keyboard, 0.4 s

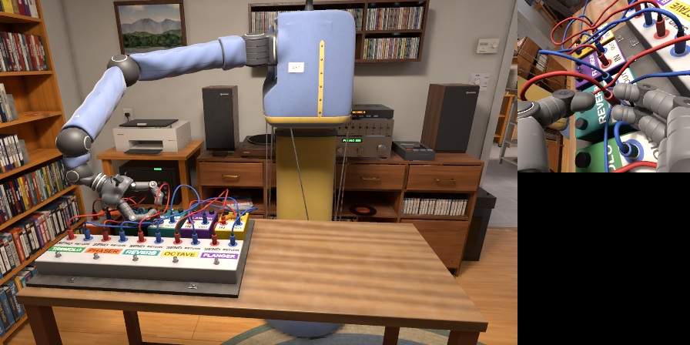R -333 440 917, 87 50 2, -28 52 -81, 20, tips 0 -22 158, 15 21 160, -15 21 159. Base. Camera 537, 0 33 95, 100 1 0

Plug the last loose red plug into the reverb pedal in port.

> a1 r1 s2 k3 z3 middle 0 0 1
